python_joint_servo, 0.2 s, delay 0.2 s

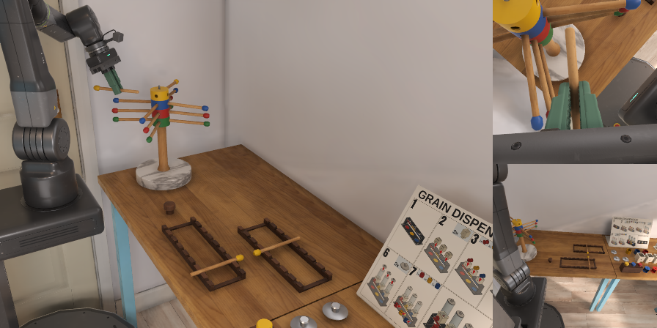R joints -58 0 113 -24 74 110, 321 137 327, 29 -29 -91, -70 -72 1, 9. Torso joints 484. Camera -113 -1326 800, 48 76 -44, 85 -52 2
arm.servo_j([-1.008, 0.007, 1.969, -0.425, 1.289, 1.926])
arm.gripper.move(0.009)
torso.move(0.484)

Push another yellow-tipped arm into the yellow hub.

arm.servo_j([-0.993, 0.051, 1.947, -0.430, 1.263, 1.922])
arm.gripper.move(0.000)
